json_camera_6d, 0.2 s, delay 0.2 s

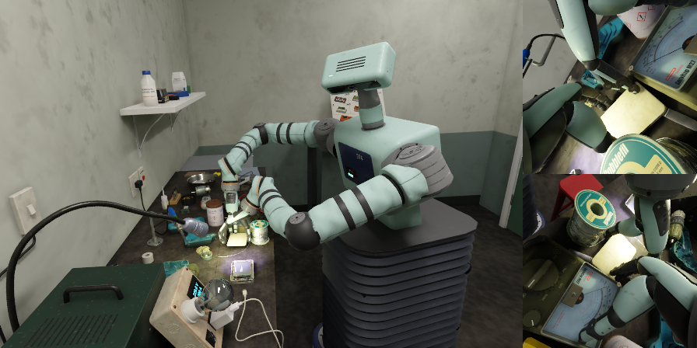R -92 170 1132, 8 78 62, -8 63 -78, 81, tips 13 -11 103, 18 89 104, 4 90 105. L -82 220 1044, 5 98 20, 100 -4 -5, 69, tips 13 1 105, 18 -80 105, 3 -80 105. Base. Camera 1303, -5 -95 -32
{"right": {"position": [-0.092, 0.170, 1.132], "rotation": [0.993, -0.012, -0.117, -0.084, 0.625, -0.776], "gripper": 0.081, "thumb": [0.013, -0.011, 0.103], "index": [0.018, 0.089, 0.104], "middle": [0.004, 0.090, 0.105]}, "left": {"position": [-0.082, 0.220, 1.044], "rotation": [0.038, -0.207, 0.978, 0.998, -0.043, -0.048], "gripper": 0.069, "thumb": [0.013, 0.001, 0.105], "index": [0.018, -0.080, 0.105], "middle": [0.003, -0.080, 0.105]}, "base": [0.000, 0.000, 0.000]}

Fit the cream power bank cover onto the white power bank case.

{"right": {"position": [-0.092, 0.170, 1.132], "rotation": [0.993, -0.013, -0.117, -0.084, 0.626, -0.775], "gripper": 0.081, "thumb": [0.013, -0.010, 0.103], "index": [0.018, 0.089, 0.104], "middle": [0.004, 0.090, 0.106]}, "left": {"position": [-0.082, 0.220, 1.044], "rotation": [0.037, -0.207, 0.978, 0.998, -0.043, -0.047], "gripper": 0.058, "thumb": [0.013, -0.004, 0.105], "index": [0.018, -0.073, 0.105], "middle": [0.003, -0.072, 0.105]}, "base": [0.000, 0.000, 0.000]}
